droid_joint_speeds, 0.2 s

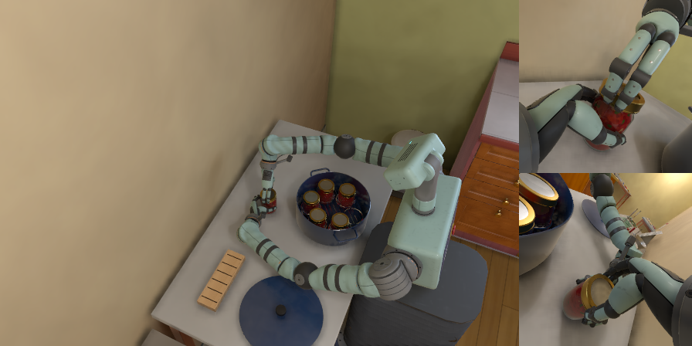R joints 86 25 -51 44 133 -99 -40, 607 -33 935, 0 0 -100, -21 98 0, 61, tips 12 2 104, 18 75 105, 4 76 105. L joints 60 14 -21 44 122 -70 14, 608 -35 880, -44 -83 -35, -88 47 0, 59, tips 13 -5 105, 18 -76 106, 3 -77 105. Torso joints 216. Base. Camera 105 937 2345, 32 -57 -76, -90 -44 -4

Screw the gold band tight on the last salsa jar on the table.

[-0.27, 0.68, -0.38, 1.46, -0.95, 1.53, 1.56, 0.46, 0.005, 0.088, -0.008, -0.004, -0.053, 0.001, 0.000, -0.032, -0.002, 0.00, 0.00, 0.00, 0.00, 0.00, 0.00, 0.00, 0.45, 0.000, 0.000, 0.000, 0.000, 0.000, 0.000, 0.000, 0.000, 0.000, 0.000, 0.000, 0.000, 0.00]
